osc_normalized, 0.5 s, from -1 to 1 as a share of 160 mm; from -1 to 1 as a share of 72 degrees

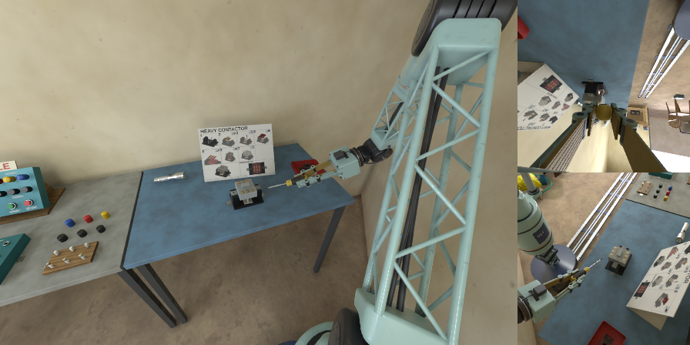R 626 -235 158, 26 85 -46, -96 29 -1, 31. Base. Head -20 38. Camera 61 180 725, 74 -27 -61, -34 -94 0

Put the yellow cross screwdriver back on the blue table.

[-0.080, -0.206, -0.467, 0.104, -0.027, -0.002, 1.00, 0.000, 0.000, 0.000, 0.000, 0.000]
